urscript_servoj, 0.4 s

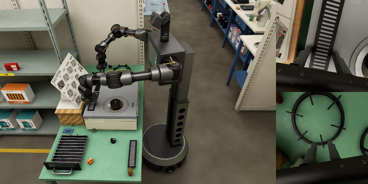R joints 86 50 -119 82 -57 -7 -9, 539 -481 932, 10 -11 -99, -75 -66 0, 30. L joints 92 4 -116 51 -60 31 40, 645 70 1036, -7 -28 -96, -97 24 0, 63. Torso joints 886. Base. Camera 491 1264 2120, -14 -75 -65, -98 21 -4
servoj([1.5001, 0.8752, -2.0745, 1.4268, -0.9923, -0.1165, -0.1537]) # right
rq_move(186) # right
servoj([1.6064, 0.0668, -2.0186, 0.8843, -1.0426, 0.5396, 0.6948]) # left
rq_move(109) # left
set_torso([0.886])
set_base([0.000, 0.000, 0.0000])

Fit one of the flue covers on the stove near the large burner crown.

servoj([1.4480, 0.8546, -2.0755, 1.3715, -0.9372, -0.1189, -0.1867]) # right
servoj([1.6383, 0.0790, -2.0051, 0.9072, -1.0671, 0.5478, 0.6980]) # left
set_base([0.000, 0.000, -0.0006])
